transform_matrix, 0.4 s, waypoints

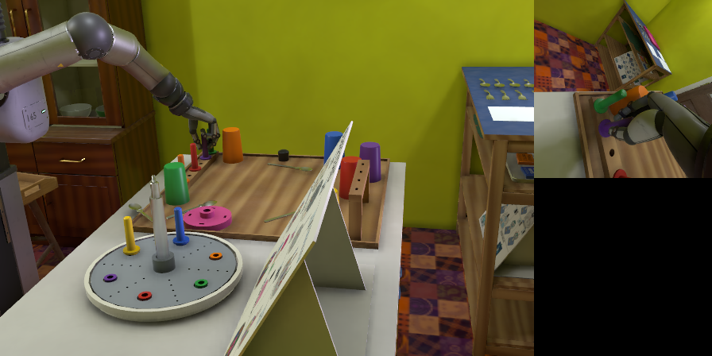R 421 256 859, 0 -1 -100, 83 55 0, 9, tips 13 28 105, 17 49 106, 3 50 106, -8 34 55. Base. Camera 944 -1129 1336, -23 90 -37, 97 23 -4
matrix: -0.555 0.832 -0.002 0.421 0.832 0.555 -0.006 0.256 -0.004 -0.005 -1.000 0.859; gripper: 0.009; thumb: 0.013 0.028 0.105; index: 0.017 0.049 0.106; middle: 0.003 0.050 0.106; ring: -0.008 0.034 0.055
base: 0.000 0.000 0.000

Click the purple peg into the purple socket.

matrix: -0.548 0.837 0.005 0.421 0.837 0.548 0.003 0.255 0.000 0.006 -1.000 0.883; gripper: 0.000; thumb: 0.012 0.033 0.103; index: 0.017 0.048 0.105; middle: 0.004 0.049 0.105
